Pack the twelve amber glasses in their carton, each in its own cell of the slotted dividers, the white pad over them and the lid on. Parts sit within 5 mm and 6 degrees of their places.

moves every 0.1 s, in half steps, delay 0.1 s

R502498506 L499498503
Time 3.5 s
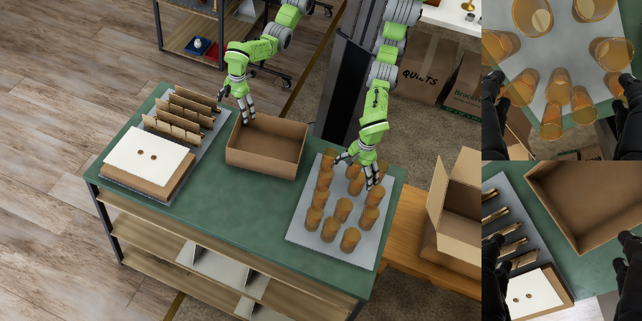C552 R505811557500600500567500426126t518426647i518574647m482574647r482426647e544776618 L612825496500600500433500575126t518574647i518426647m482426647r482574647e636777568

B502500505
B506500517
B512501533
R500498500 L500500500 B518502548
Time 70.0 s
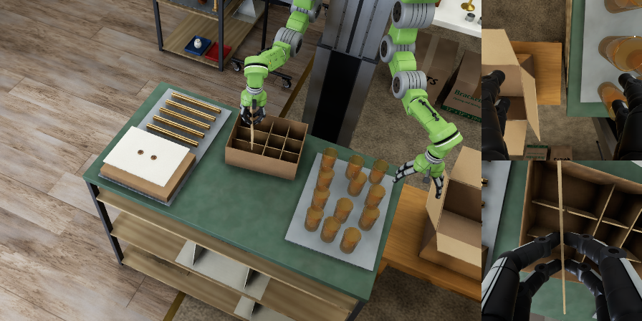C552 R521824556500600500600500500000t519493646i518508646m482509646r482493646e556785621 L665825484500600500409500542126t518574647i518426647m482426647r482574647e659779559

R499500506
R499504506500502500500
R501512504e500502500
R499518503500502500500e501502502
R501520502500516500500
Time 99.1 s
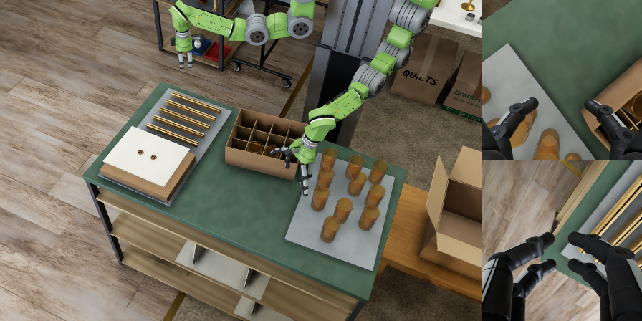C552 R451832642500600500519500402015t519485646i518515647m482515646r482485647e526786641 L558827489470594483450499586126t518598631i518396628m482462647r482537647e624778558

L568510415498504501500
L568512415498504501500
L568514415
L567514417498502501500
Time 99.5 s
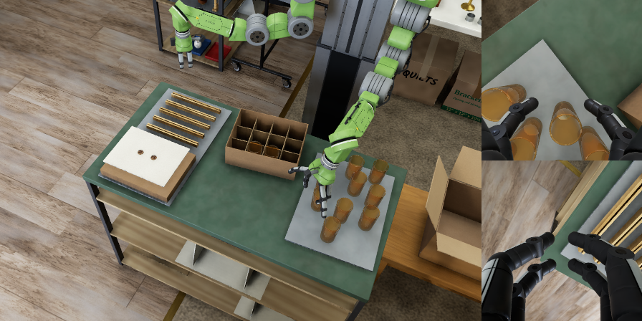C552 R451832642500600500519500402015t519485646i518515647m482515646r482485647e526786641 L570830472469594485452499588126t518598631i518396628m482462647r482537647e627776549

L565514420498504501500
L555512434
L541508450497502499500
L524502474
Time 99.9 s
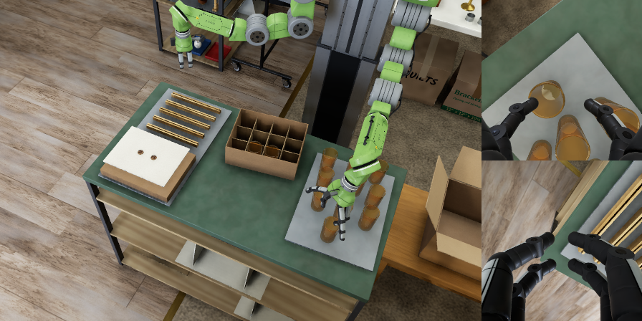C552 R451832642500600500519500402015t519485646i518515647m482515646r482485647e526786641 L584833455469594485454499589126t518598631i518396628m482462647r482537647e631770536

hold
hold
hold
L501510504
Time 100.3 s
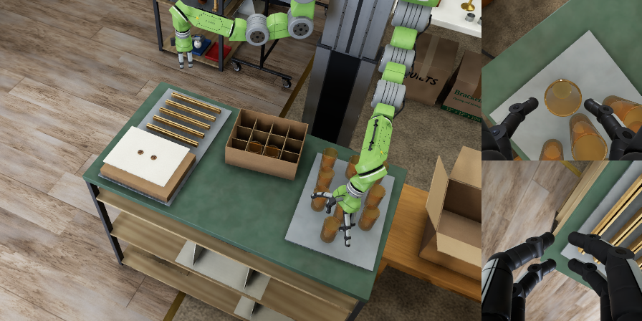C552 R451832642500600500519500402015t519485646i518515647m482515646r482485647e526786641 L586833451469594485455500589126t518598631i518396628m482462647r482537647e632768534

L499524506502500499500
L501530504
L502530503
L504528502
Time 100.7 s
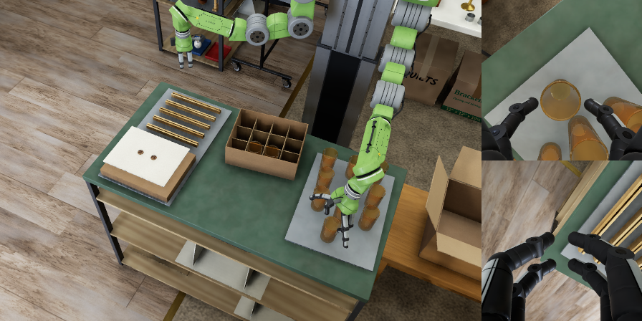C552 R451832642500600500519500402015t519485646i518515647m482515646r482485647e526786641 L586839452469594486455499589126t518598631i518396628m482462647r482537647e632770533

L504522502
L502514503
hold
hold
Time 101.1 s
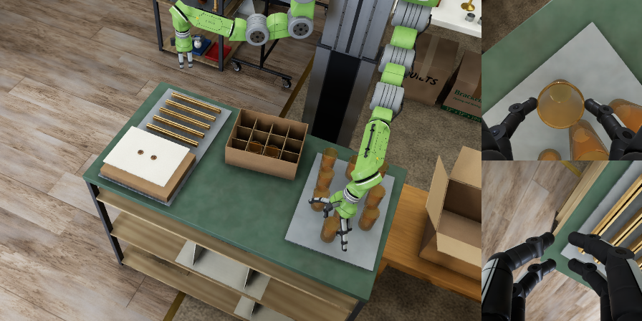C552 R451832642500600500519500402015t519485646i518515647m482515646r482485647e526786641 L586843452469594486455499589126t518598631i518396628m482462647r482537647e631770533

hold
Lm500508500r500490500
Lm500514500r500486500
Lm500514500r500487500
Lm500516499r500485499
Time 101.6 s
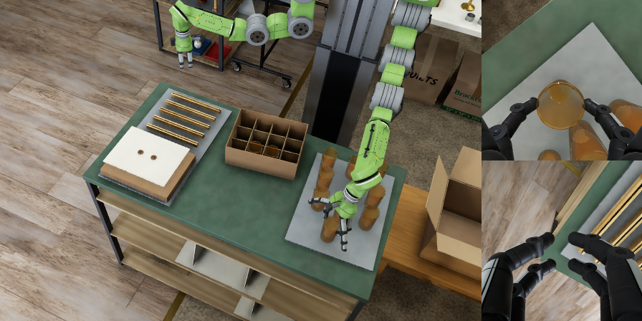C552 R451832642500600500519500402015t519485646i518515647m482515646r482485647e526786641 L586843452469594485455499589126t518598631i518396628m482464648r482534648e631771533

Lr500484498
hold
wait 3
L503480501
L503458501500502500500
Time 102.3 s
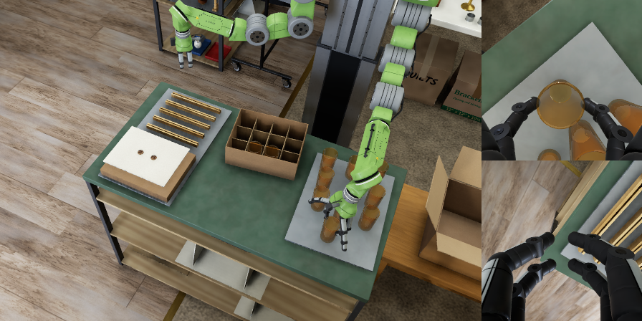C552 R451832642500600500519500402015t519485646i518515647m482515646r482485647e526786641 L586843452469594485455499589126t518598631i518396628m482465648r482533648e631770533

L501432502498512501500
L502410506500522500500
L499396510500528500500
L496398519500532500500
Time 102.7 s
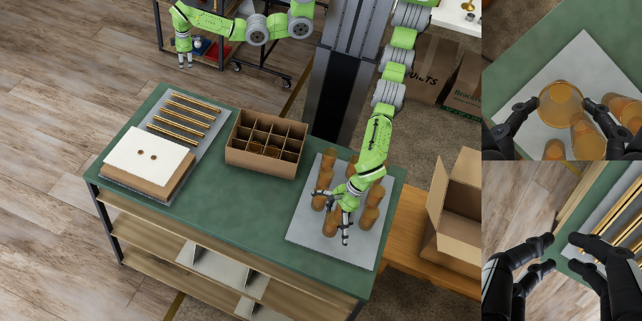C552 R451832642500600500519500402015t519485646i518515647m482515646r482485647e526786641 L586830452468594488463500593126t518598631i518396628m482465649r482533649e632766533

L484418544500534500500
L470442571502534499500
L463470588502534499500
L459488597502534499500
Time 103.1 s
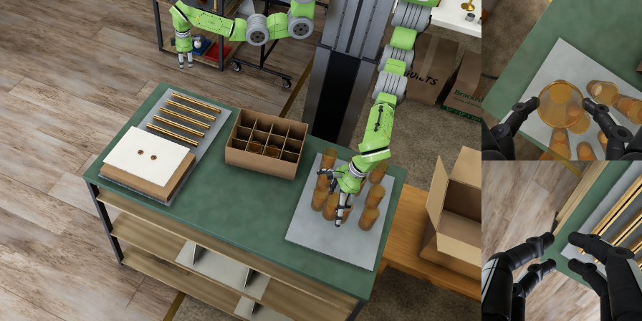C552 R451832642500600500519500402015t519485646i518515647m482515646r482485647e526786641 L581812464466594495489501599126t518598631i518396628m482465649r482533649e631761540

L459498600503534501500
L458498598503534501500
L458498598503534501500
L459498597503532501500
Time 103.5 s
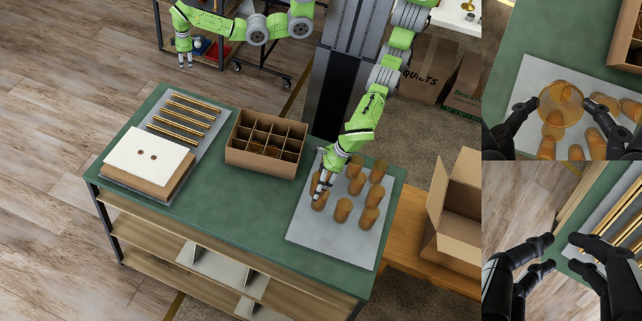C552 R451832642500600500519500402015t519485646i518515647m482515646r482485647e526786641 L571811485466594504514501599126t518598631i518396628m482465649r482533649e629765551

L460500599502532499500
L459500600502534499500
L459500600503534501500
L459500600503534501500
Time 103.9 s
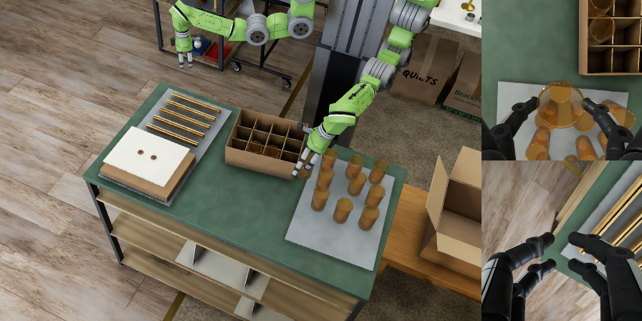C552 R451832642500600500519500402015t519485646i518515647m482515646r482485647e526786641 L563811504468594511534501594126t518598631i518396628m482465649r482533649e627767559

L459502600503534501500
L459504597502534499500
L460504599500534500500
L460502599501534502500
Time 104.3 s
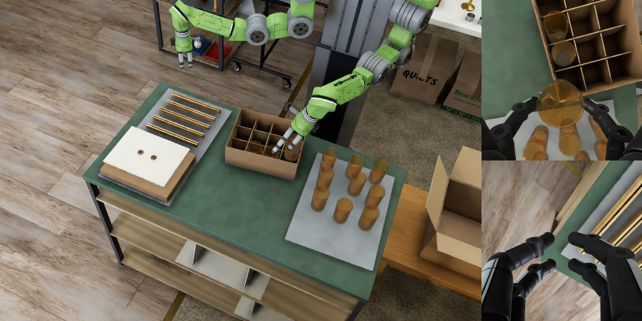C552 R451832642500600500519500402015t519485646i518515647m482515646r482485647e526786641 L554812525472594519557500582126t518598631i518396628m482465649r482533649e624768568

L460504599503534501500
L460506599502532499500
L459504597501532502500
L461504596501534502500
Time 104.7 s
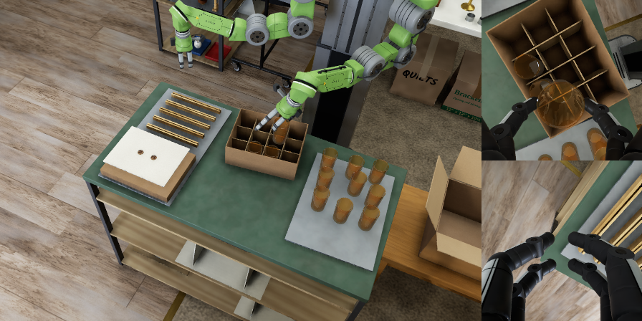C552 R451832642500600500519500402015t519485646i518515647m482515646r482485647e526786641 L543814550479594526578500563126t518598631i518396628m482465649r482533649e620769577

L463504592501532502500
L466504586500528500500
L474502568502522499500
L484500547503516501500
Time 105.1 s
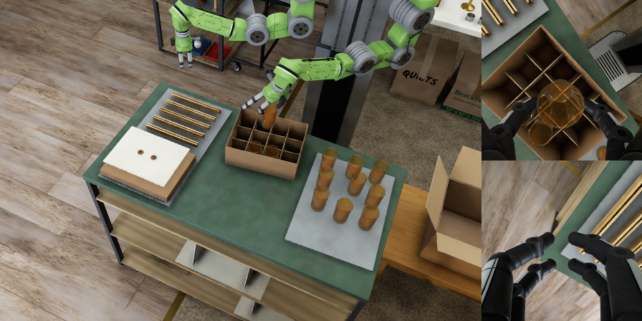C552 R451832642500600500519500402015t519485646i518515647m482515646r482485647e527786641 L536815567484594530589500546126t518598631i518396628m482465649r482533649e615768581

L495500525501508502500
L501498509
hold
hold
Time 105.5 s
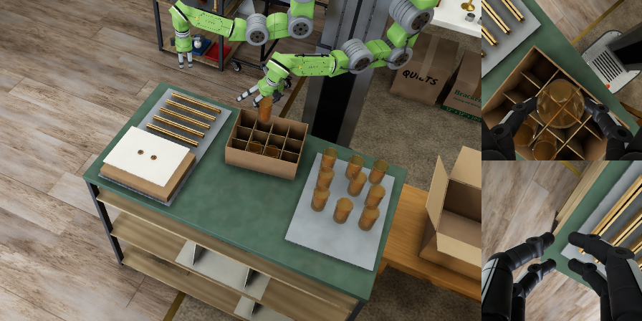C552 R451832642500600500519500402015t519485646i518515647m482515646r482485647e527786641 L533815574487594531592500539126t518598631i518396628m482465649r482533649e613768582

hold
hold
L502508499500502500500
L502522499
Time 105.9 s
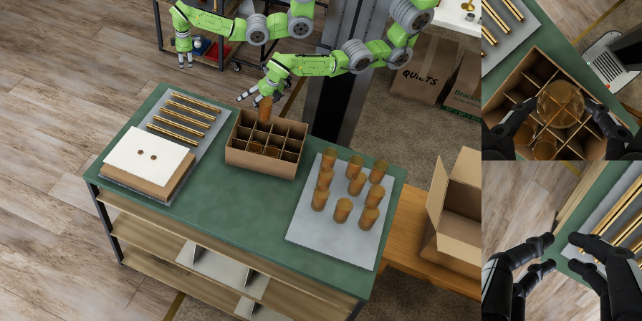C552 R451832642500600500519500402015t519485646i518515647m482515646r482485647e527786641 L533816574487594532592500539126t518598631i518396628m482465649r482533649e613768582

L504536499
L504546499
L504556502
L504562502
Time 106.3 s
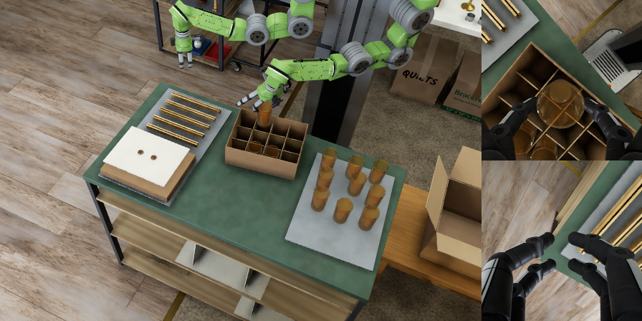C552 R451832642500600500519500402015t519485646i518515647m482515646r482485647e527786641 L533823574487594532592500538126t518598631i518396628m482465649r482533649e613772582

L504558502
L504550499
L504542499
L503534501
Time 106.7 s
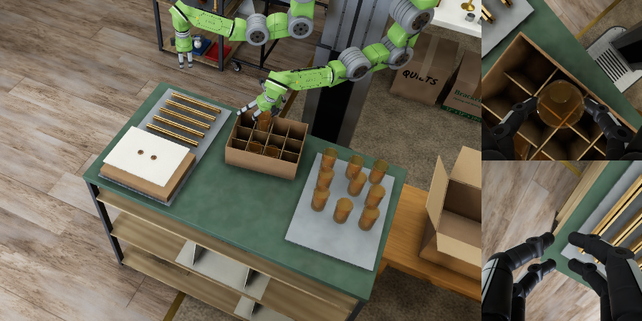C552 R451832642500600500519500402015t519485646i518515647m482515646r482485647e527786641 L533836574487594532592499538126t518598631i518396628m482465649r482533649e613777582

L504524502
L504518502
L503514501
L503508501
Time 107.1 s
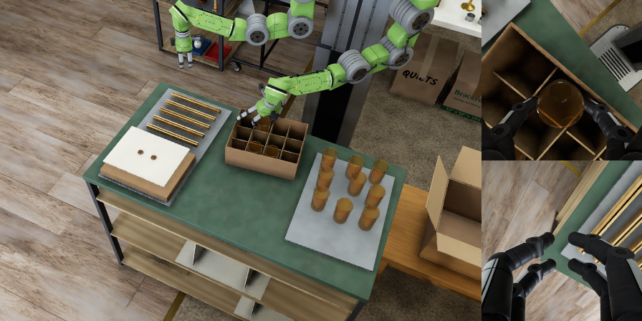C552 R451832642500600500519500402015t519485646i518515647m482515646r482485647e527786641 L533843574487594532592500538126t518598631i518396628m482465649r482533649e613781582

L503502501
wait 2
Lm500497500r500506500
Lm500495500r500509500
Lm500494500r500511500
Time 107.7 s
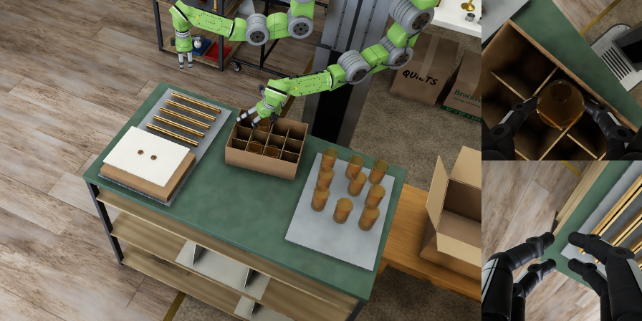C552 R451832642500600500519500402015t519485646i518515647m482515646r482485647e527786641 L533844574487594532592500538126t518598631i518396628m482463649r482535649e613781582

Lm500496500r500506500
Lm500501500r500500499
L504500502m500503500r500496499
Lr500493499
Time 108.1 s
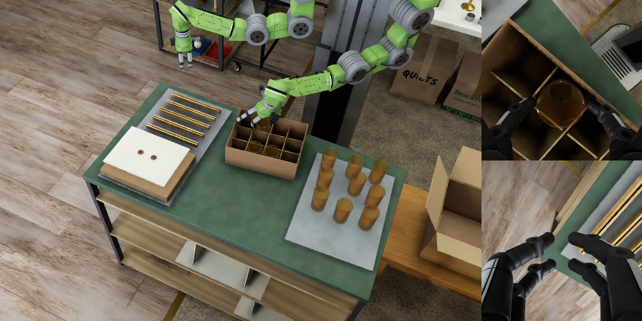C552 R451832642500600500519500402015t519485646i518515647m482515646r482485647e527786641 L533844574487594532592500538126t518598631i518396628m482461649r482539648e613781582

Lm500502500r500491500
Lr500495501
Lr500501501
Lm500502500r500505501
Lm500503499r500507500
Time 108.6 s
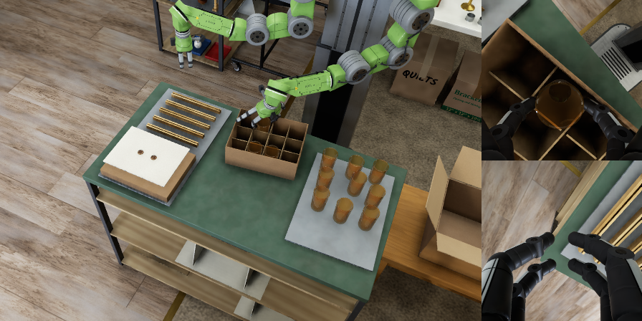C552 R451832642500600500519500402015t519485646i518515647m482515646r482485647e527786641 L533844574487594532592500538126t518598631i518396628m482462649r482534649e613781582

L503494501m500502500r500504500
L503474501r500500499
L504450499500502500500r500497499
L514432488500508500500m500500499r500498500
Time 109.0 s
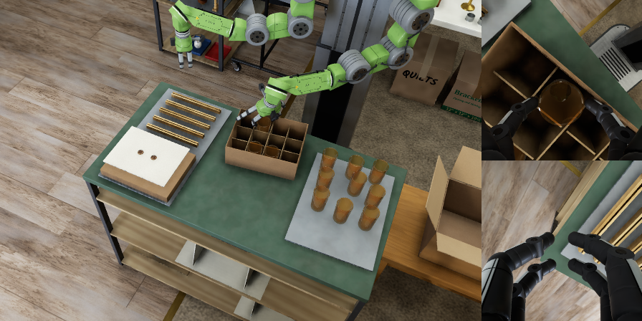C552 R451832642500600500519500402015t519485646i518515647m482515646r482485647e527786641 L533839574487594532593500538126t518598631i518396628m482463649r482537648e614779582

L527430472500516500500r500499500
L548452449500526500500m500499499r500501499
L565478428500534500500m500499499
L574490419502538499500e510492464
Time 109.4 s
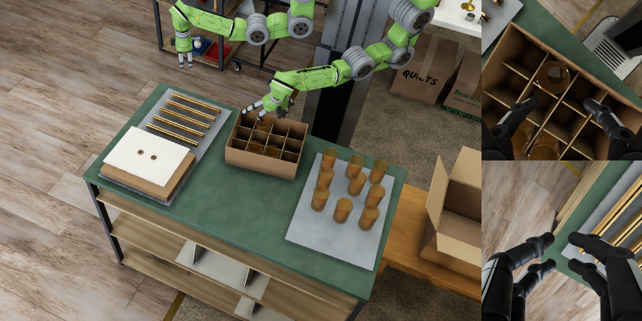C552 R451832642500600500519500402015t519485646i518515647m482515646r482485647e527786641 L543828563492594533598501521126t518598631i518396628m482463647r482537648e616773578

L575492418501540497500e507494464
L574494419499540498500
L574494419499540498500
L574494419499540498500
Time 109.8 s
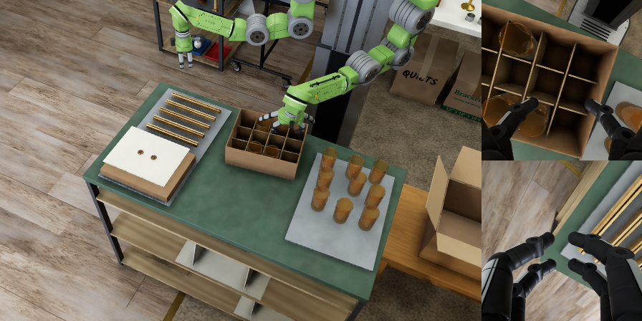C552 R451832642500600500519500402015t519485646i518515647m482515646r482485647e526786641 L557827547501594534600501495126t518598631i518396628m482463647r482538647e618773573

L575494418499538498500
L575496418499538498500
L575498418499540498500
L574500419499540498500
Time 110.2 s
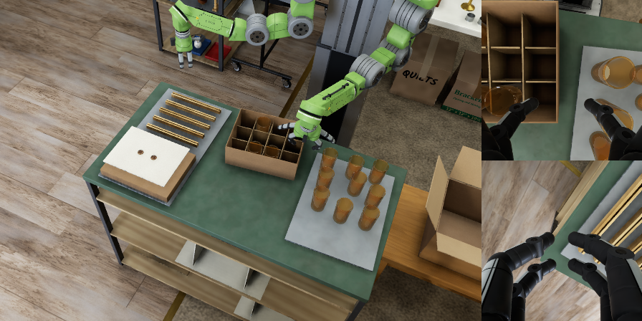C552 R451832642500600500519500402015t519485646i518515647m482515646r482485647e526786641 L575826527512594532593501463126t518598631i518396628m482463647r482538647e621769563

L575502421499538498500e509494463
L575504421499538498500e510492462
L576504420499540498500e510496462
L575506418498540501500
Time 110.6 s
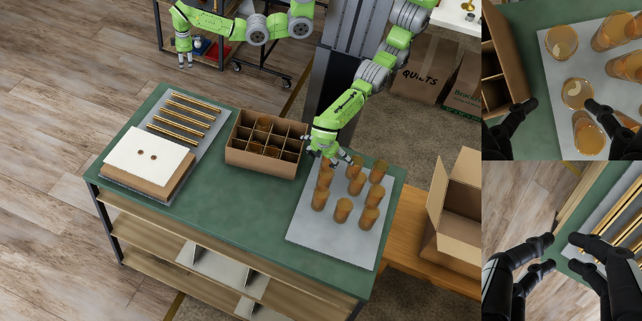C552 R451832642500600500519500402015t519485646i518515647m482515646r482485647e526786641 L591827509521594528578501438126t518598631i518396628m482463647r482538647e623768555

L574508419498538501500e514504464
Re499496498 L575510421497538499500e514502464
L575510421497540499500
L575510421497540499500
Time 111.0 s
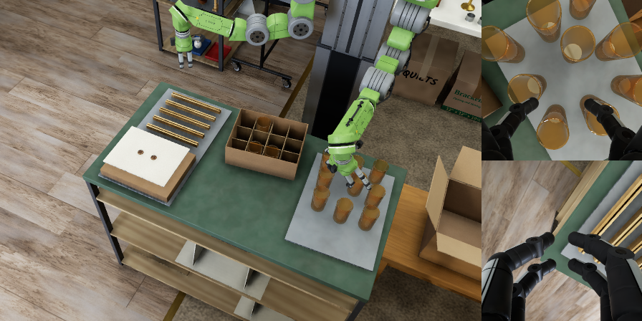C552 R451832642500600500519500402015t519485646i518515647m482515646r482485647e526786641 L606830492528594521557501418126t518598631i518396628m482463647r482538647e626770546

Re499498498 L575510421497538499500e518514466
L575512421497538499500
L571512423497538499500
L560508435496532501500
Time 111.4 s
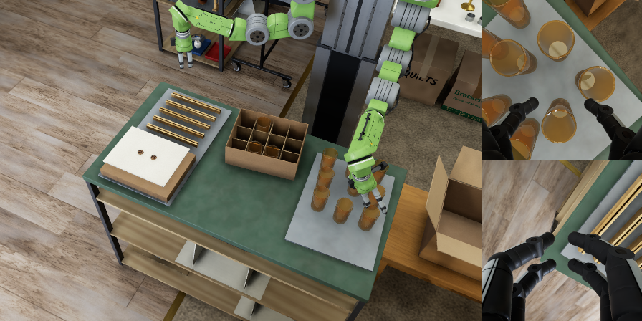C552 R451832642500600500519500402015t519485646i518515647m482515646r482485647e526785641 L620832476532594514535502406126t518598631i518396628m482463647r482538647e630772540

L547506452496526501500
L528502474
L512500492
L503498501497502499500
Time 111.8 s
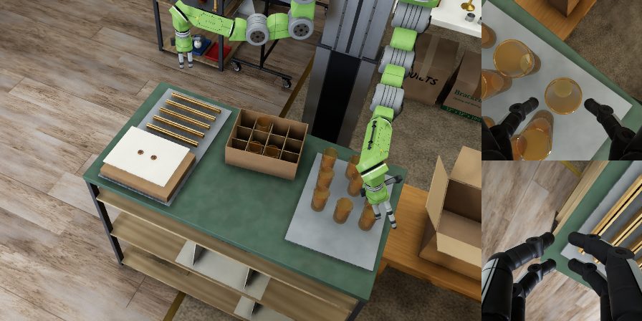C552 R451832642500600500519500402015t519485646i518515647m482515646r482485647e526785641 L628833467533594508521501402126t518598631i518396628m482463647r482538647e633774535

hold
L501502502e500488500
Re500492500 L506514501e501496497
L507524500
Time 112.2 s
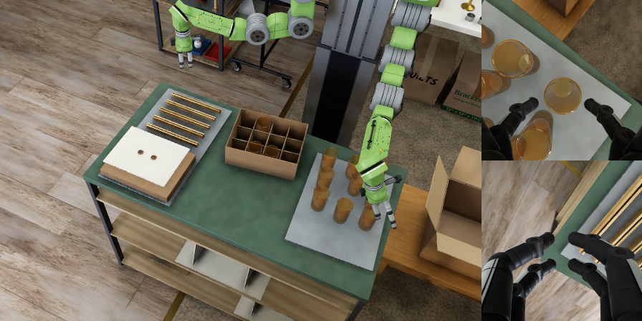C552 R451832642500600500520500402015t519485646i518515647m482515646r482485647e527784641 L628834467534594507520500402126t518598631i518396628m482463647r482538647e633774536

L507530500
L503528501
L502530503
L502524503
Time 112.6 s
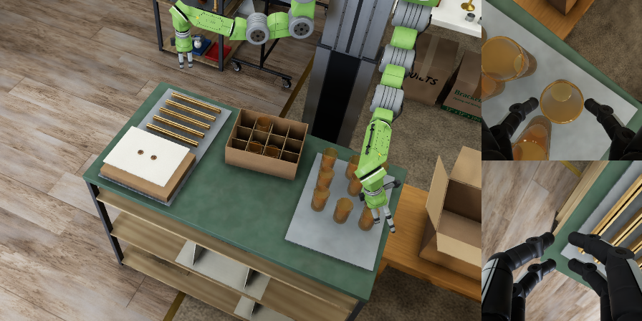C552 R451832642500600500520500402015t519485646i518515647m482515646r482485647e527784641 L629840467534594507520500402126t518598631i518396628m482463647r482538647e633776535

L504514502498502501500
Lr500500499
hold
hold
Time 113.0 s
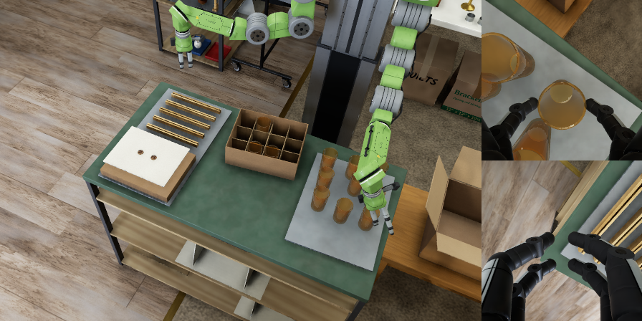C552 R451832642500600500519500402015t519485646i518515647m482515646r482485647e527785641 L629843467534594506520500402126t518598631i518396628m482463647r482538646e633777536

Lm500514500r500486500
Lr500487500
Lm500515499r500487500
Lm500517497r500485499
hold
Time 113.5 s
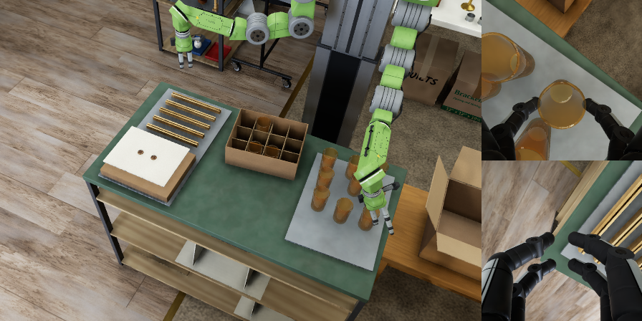C552 R451832642500600500519500402015t519485646i518515647m482515646r482485647e527785641 L629843467534594506520500402126t518598631i518396628m482467648r482535648e633777536

Lr500484498
Lm500516497
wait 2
L501480502
L501458502
L502430499500510500500
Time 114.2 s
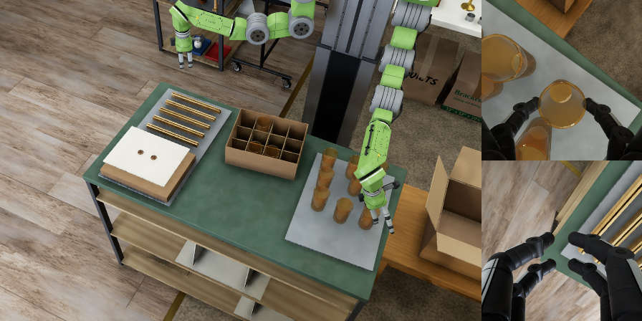C552 R451832642500600500519500402015t519485646i518515647m482515646r482485647e527785641 L629840467534594506520500402126t518598631i518396628m482467648r482535648e633777536

L503408501500520500500
L499396506500526500500
L493398514502528499500
L472418538502530499500
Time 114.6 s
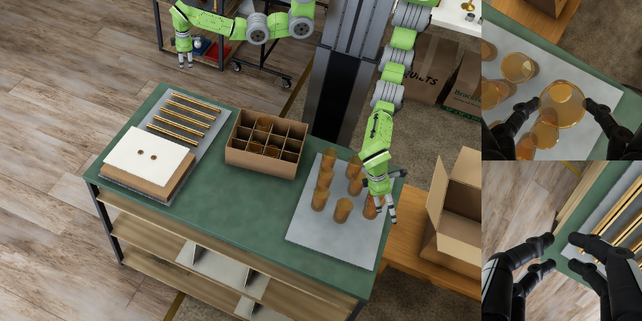C552 R451832642500600500519500402015t519485646i518515647m482515646r482485647e527784641 L628818468534594500501499400126t518598631i518396628m482467648r482535648e633772540

L450446562502530499500
L439474577502530499500
L433490583503530501500
L432498585503530501500
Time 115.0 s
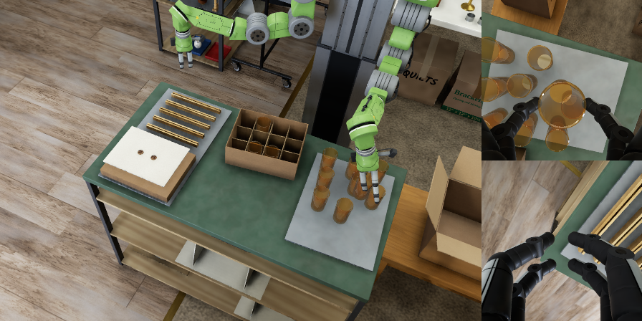C552 R451832642500600500519500402015t519485646i518515647m482515646r482485647e527785641 L615811483533594491478499403126t518598631i518396628m482467648r482535648e630773554

L432500585502530499500
L432502585503530501500
L433502583503528501500
L433502583503528501500
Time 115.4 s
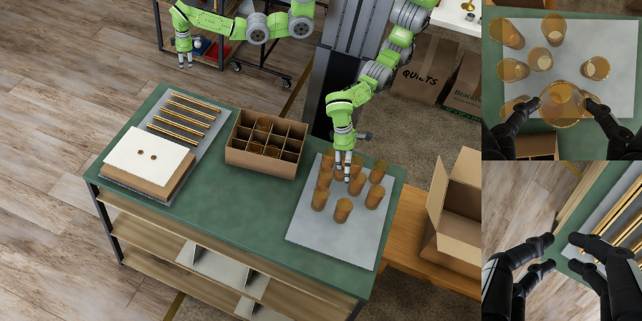C552 R451832642500600500519500402015t519485646i518515647m482515646r482485647e527784641 L601811499531594485459499409126t518598631i518396628m482467648r482535648e629775564

L432504585503530501500
L432506585502530499500
L432508585502530499500
L433508583503530501500
